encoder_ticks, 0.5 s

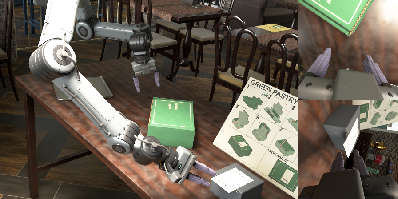R joints -26 51 -10 75 17 8 -46, 416 -609 878, 90 -16 -41, 43 19 88, 26. L joints 13 9 -40 97 -76 -86 28, 378 25 898, 27 0 -96, -96 -2 -27, 80. Torso joints 573. Base. Camera -26 -1433 1545, 25 87 -43, 97 -23 9
1755,2625,1931,2901,2246,2141,1525,26,2190,2145,1589,3151,1183,1073,2368,80,573,0,0,2048

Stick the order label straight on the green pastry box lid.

1872,2596,1889,2802,2202,2166,1503,22,2191,2146,1588,3151,1184,1074,2369,80,573,0,0,2048
